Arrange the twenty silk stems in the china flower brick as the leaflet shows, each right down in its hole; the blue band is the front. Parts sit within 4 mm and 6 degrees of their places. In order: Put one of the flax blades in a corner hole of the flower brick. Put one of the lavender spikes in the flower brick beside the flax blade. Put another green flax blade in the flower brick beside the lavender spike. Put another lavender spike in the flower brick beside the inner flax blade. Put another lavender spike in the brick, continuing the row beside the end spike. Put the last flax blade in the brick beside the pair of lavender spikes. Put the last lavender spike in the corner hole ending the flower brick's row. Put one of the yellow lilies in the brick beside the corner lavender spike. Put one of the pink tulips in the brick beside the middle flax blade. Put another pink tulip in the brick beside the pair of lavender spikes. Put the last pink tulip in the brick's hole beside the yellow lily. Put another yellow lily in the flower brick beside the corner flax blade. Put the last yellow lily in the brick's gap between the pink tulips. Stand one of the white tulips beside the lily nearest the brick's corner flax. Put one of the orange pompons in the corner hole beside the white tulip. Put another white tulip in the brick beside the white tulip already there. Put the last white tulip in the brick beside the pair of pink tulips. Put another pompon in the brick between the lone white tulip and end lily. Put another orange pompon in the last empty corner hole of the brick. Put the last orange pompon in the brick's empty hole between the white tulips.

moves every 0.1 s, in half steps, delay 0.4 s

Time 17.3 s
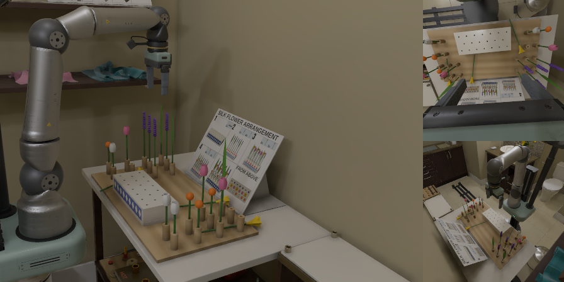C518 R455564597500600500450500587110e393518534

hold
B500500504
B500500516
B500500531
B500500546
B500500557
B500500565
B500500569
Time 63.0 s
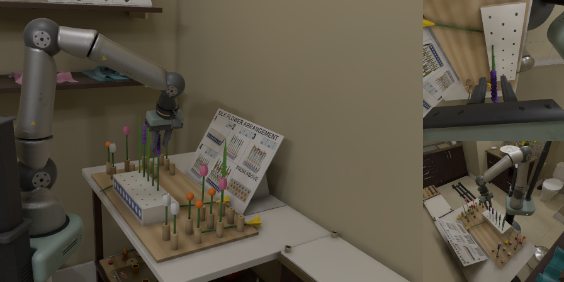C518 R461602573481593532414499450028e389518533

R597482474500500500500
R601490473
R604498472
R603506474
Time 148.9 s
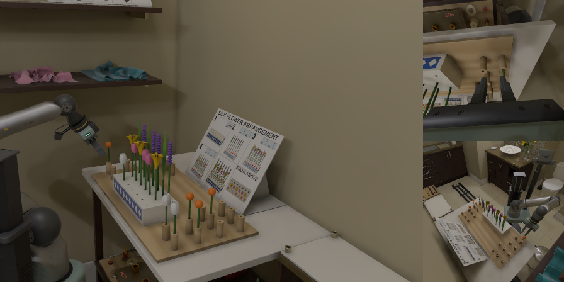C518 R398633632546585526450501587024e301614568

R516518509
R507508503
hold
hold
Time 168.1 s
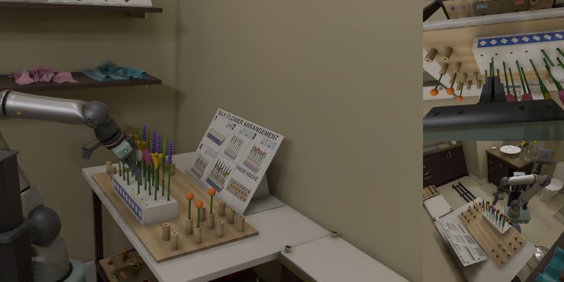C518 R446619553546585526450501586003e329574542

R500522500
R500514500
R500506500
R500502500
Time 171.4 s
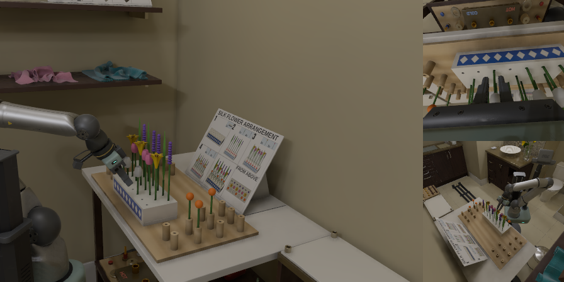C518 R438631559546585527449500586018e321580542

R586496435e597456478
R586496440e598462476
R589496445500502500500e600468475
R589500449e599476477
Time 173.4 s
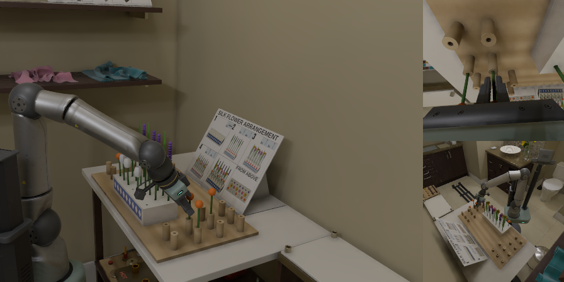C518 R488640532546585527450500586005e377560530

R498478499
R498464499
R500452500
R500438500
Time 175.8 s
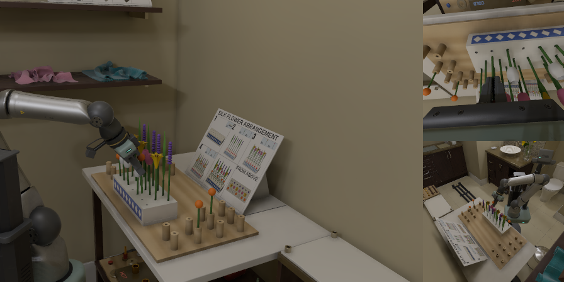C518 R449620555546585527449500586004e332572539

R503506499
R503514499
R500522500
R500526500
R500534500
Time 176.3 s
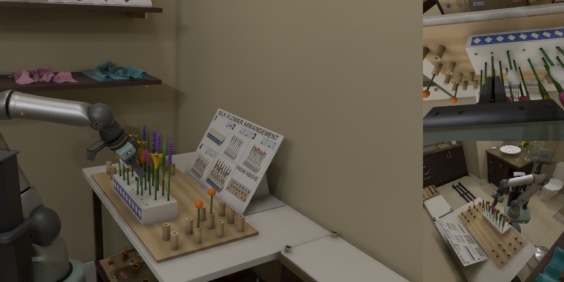C518 R449622555546585527449500586004e332572539

R500542500
R500544500e504498501
R500538500
R500526500
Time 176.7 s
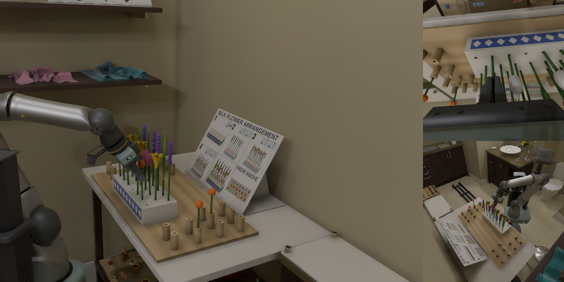C518 R449626555546585527449500586004e332572538

R500514500
R500506500
hold
hold
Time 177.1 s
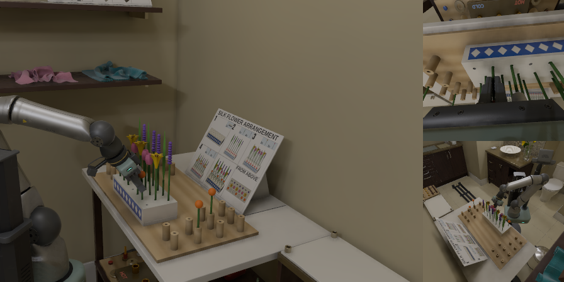C518 R449635555546585527449500586005e333571538

R500502500500500500513
hold
hold
hold
R495494496
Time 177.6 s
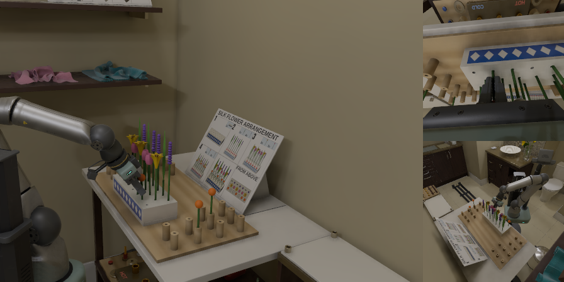C518 R449637555546585527449500586005e334571537

R487486490
R477474487
R468464483
R473466476
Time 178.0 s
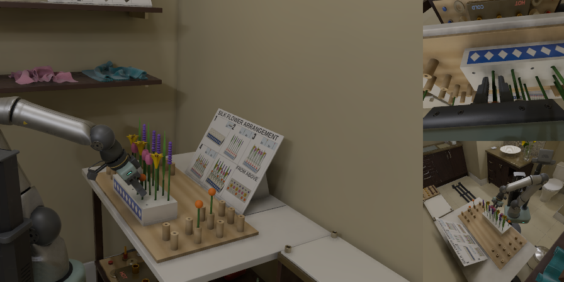C518 R449637555546585527449500586018e334571537

R491482473
R516494461e519490501
R533498444e540476497
R546500434500500500505e556468488
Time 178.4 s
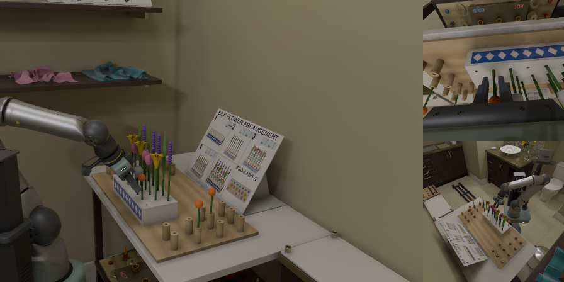C518 R445632553546585527449500586018e328574537

R558500430e569464482
R567500434e580464482
R574498439
R578498445500502500503
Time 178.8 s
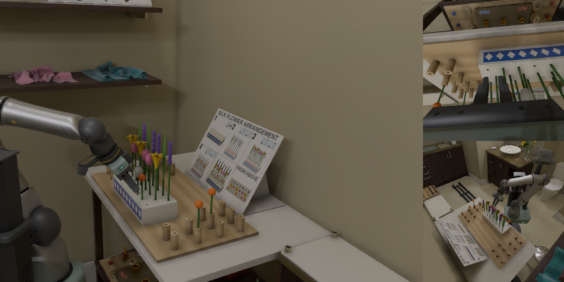C518 R447629544546585527449500586018e330573537

R581498448
R582500451
R583504453
R576512466
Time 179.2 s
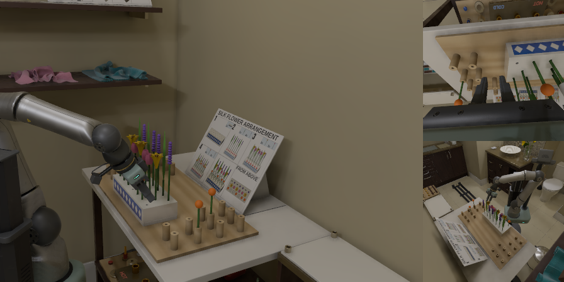C518 R461629529545585527449500586023e347565533

R564522480
R551530497
R544538513
R536538518
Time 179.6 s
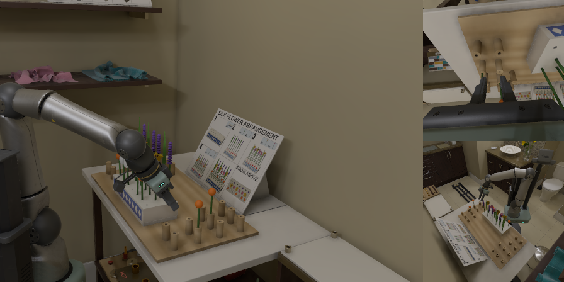C518 R479629518545585527449499586026e368560529

R526530517
R515518510
hold
hold
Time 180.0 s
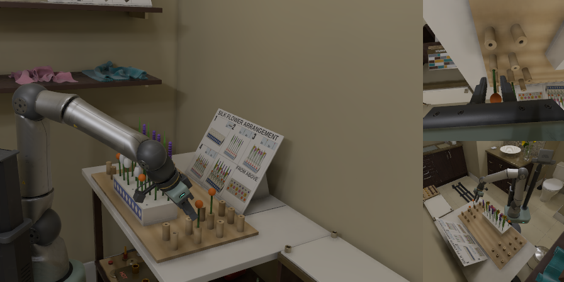C518 R492636517545585527449499586026e382560527

hold
R500500500
R500500500500500500474
hold
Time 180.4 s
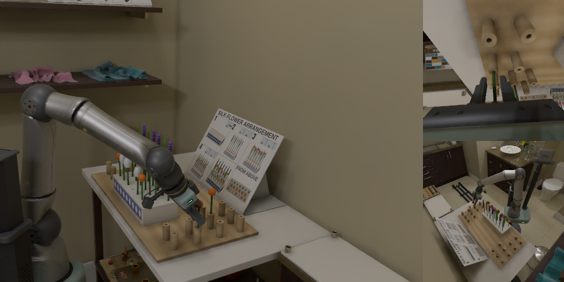C518 R496640520545585527449500586026e387560527

hold
hold
R500498500
R500490500
R500478500
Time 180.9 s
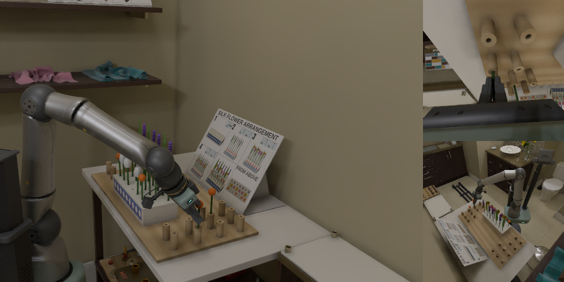C518 R495640520546585527449500586004e386560527

R500462500
R500450500
R500440500
R497436503
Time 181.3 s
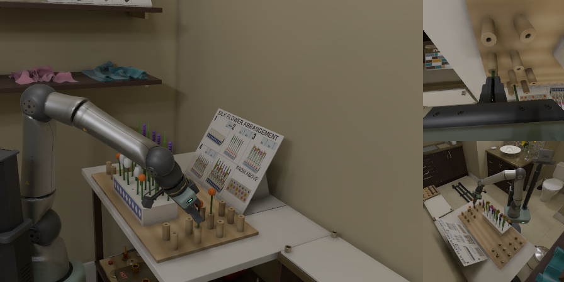C518 R495639520546585527449500586004e386560527

R487454510
R476478518
R456486534
R438484547e428502512
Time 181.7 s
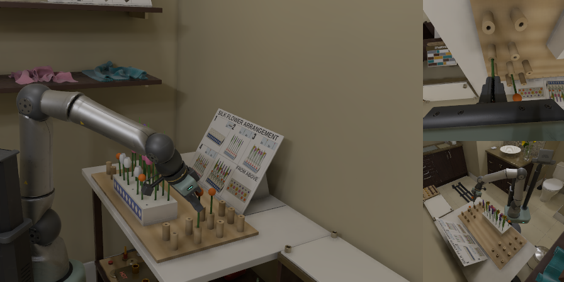C518 R495629520546585527449500586004e383560527

R425482552e416506516
R418484554e411512514
R414486554e408518511
R417490553e412522510
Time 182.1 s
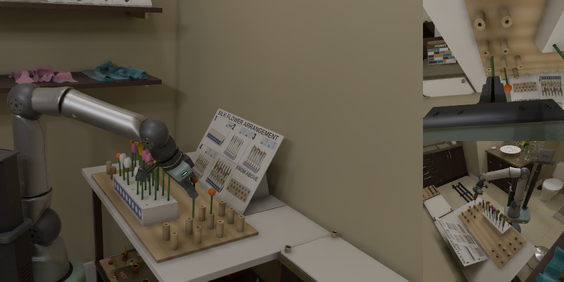C518 R490622524546585527449500586003e375560528

R420492550e416526512
R427494544e425526511
R446498532
R467502523
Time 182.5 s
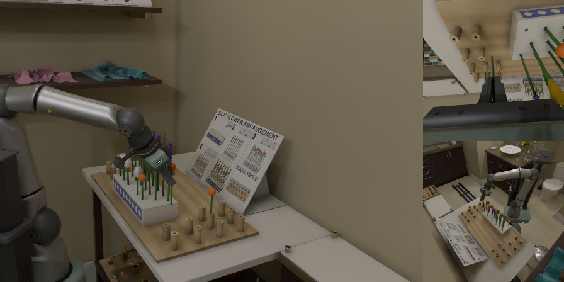C518 R472618536546585527450500586005e355562531

R484516513
R495524502
R501522498
R500514500
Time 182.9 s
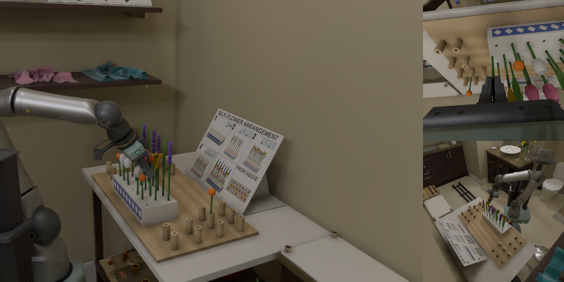C518 R457617545546585527450500586005e339568533

hold
R500502500
hold
hold
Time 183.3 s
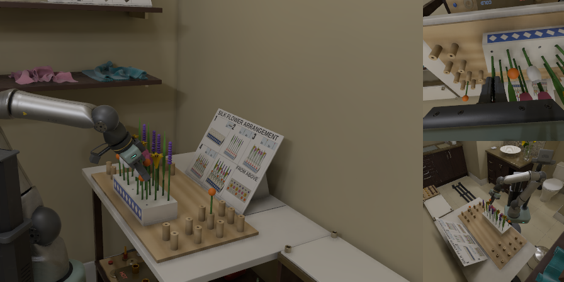C518 R455621546546585527449500586005e337569532

R502506501
R502514501
R500522500
R501526498500498500500
R500536500500494500500e508498507
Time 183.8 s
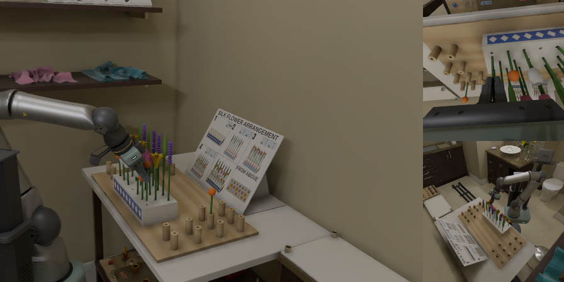C518 R455622546546585527449500586005e337569532

R500542500500490500500e511496504
R500542500498490499500e514494497
R501538498500492500500e513494501
R500526500500494500500e509496504
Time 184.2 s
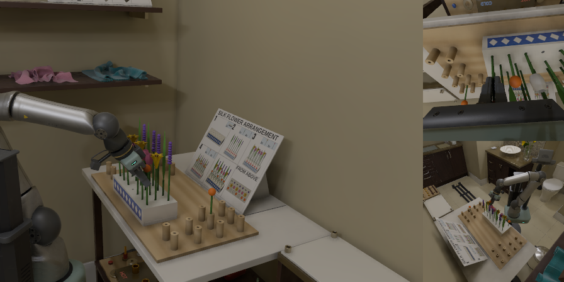C518 R455626546545585527449500586005e338568532

R500516500
hold
hold
R500502500500500500513
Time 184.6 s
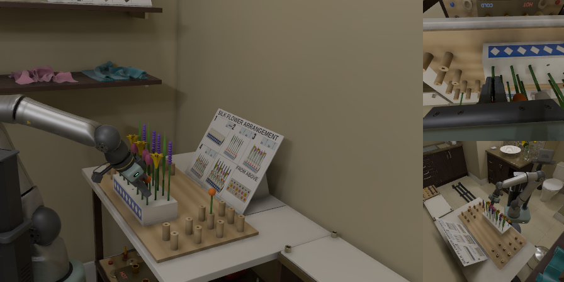C518 R455635546543585530443500582005e341567532

hold
hold
hold
R498498499
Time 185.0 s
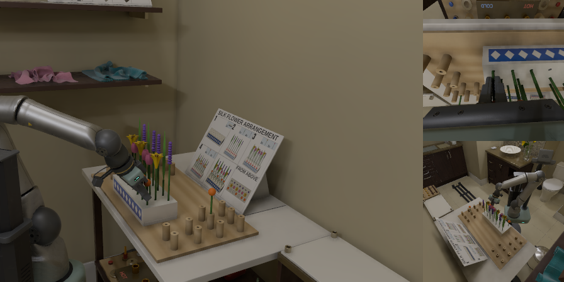C518 R455637546543585531442500581005e341567532

R491490494
R484480487
R473468481
R470462477
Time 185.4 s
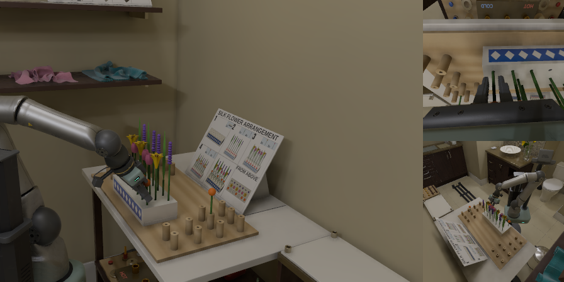C518 R455637546543585531442500581018e341567532

R486476475
R509496471500502500503
R539504466500504500500
R565502466500504500504
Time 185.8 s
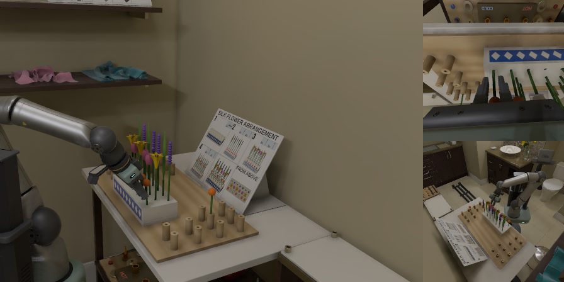C518 R451633544543585531442500581018e337569533

R584500478499504502500e588466494
R592494491500506500500e594470496
R596492502e593476494
R597492506500504500500
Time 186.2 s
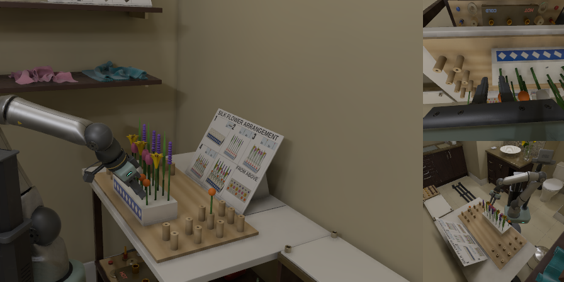C518 R453630537544585530443500582021e338568532

R598496509500504500500
R596502508501504498500
R585516508499504497500
R572528509499504497500
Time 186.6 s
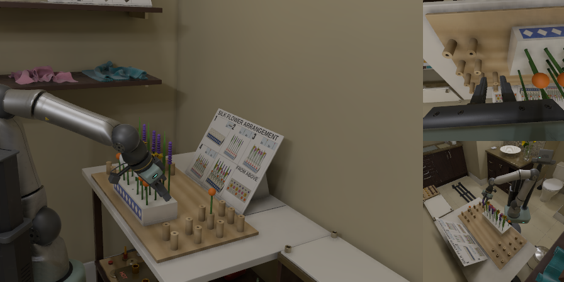C518 R473629535544585529446500584025e359562531

R557536514
R542540519
R529534518
R521524513
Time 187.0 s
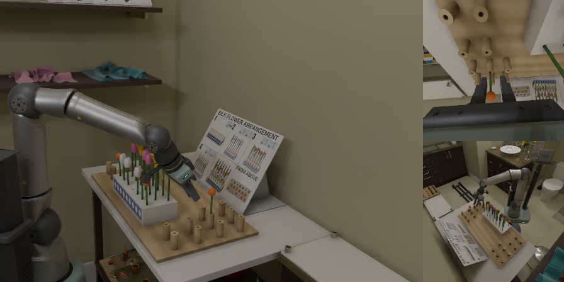C518 R493630537545585527448500586025e379560529

R510512506
hold
R500500500
hold
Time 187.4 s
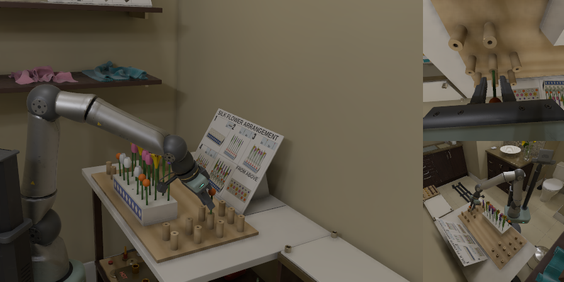C518 R503638540546585527449500586025e390561529

R500500500500500500475
hold
hold
hold
R500498500
